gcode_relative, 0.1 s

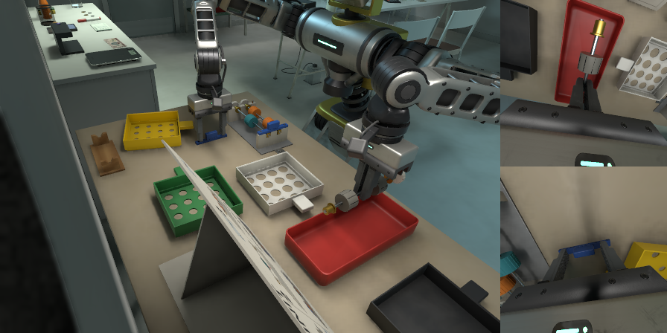R 439 -70 22, 0 0 -100, 100 0 0, 60. L 360 398 129, 1 0 -100, 4 -100 0, 5. Base. Camera 783 666 520, -44 -67 -61, -85 53 3

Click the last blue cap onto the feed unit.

T1 G91 G1 X0.0 Y0.0 Z0.0 A0.0 B0.0 C0.0 S19.9
T2 G91 G1 X0.0 Y0.0 Z0.0 A0.0 B0.0 C0.0 S0.0
